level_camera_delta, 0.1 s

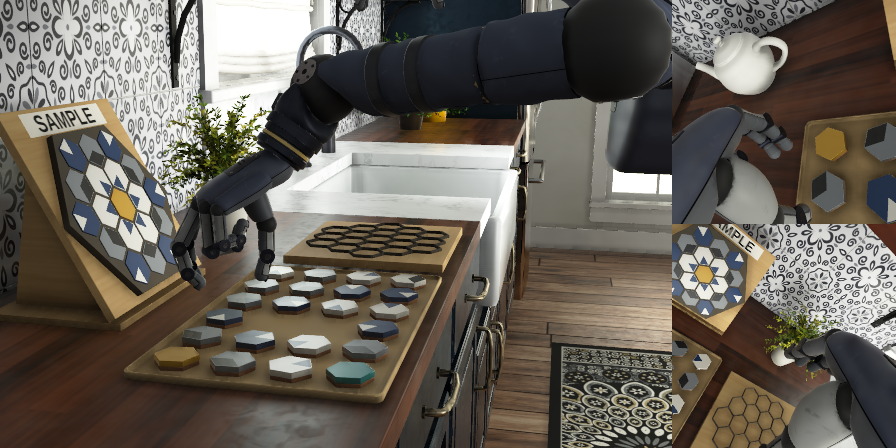R 92 -46 1335, 0 100 0, -96 0 28, 96, tips 15 -12 123, 21 106 124, 4 106 125, -13 107 122, -28 104 102. L -116 252 925, 0 100 0, 95 0 30, 55, tips 15 -12 125, 24 -82 125, 6 -82 125, -10 -40 67, -22 -40 59. Camera 1283, 0 21 98, 100 0 0

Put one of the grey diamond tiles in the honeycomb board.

R500500500 L500514500500500500501t500500500i500499500m500500500r500500499l500500500
